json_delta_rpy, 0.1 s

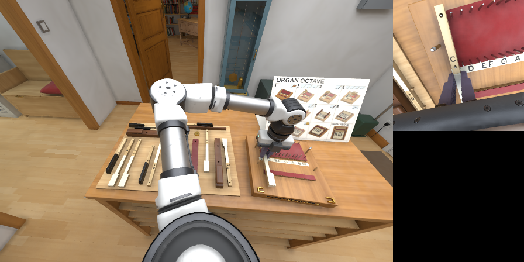R 612 -253 968, 0 0 -100, -9 -100 0, 11. Base. Camera 251 6 1459, 70 5 -71, 7 -100 0

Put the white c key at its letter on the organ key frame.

{"arm": {"position": {"x": 0.2, "y": 0.0, "z": -0.9}, "grip": 0.00}}
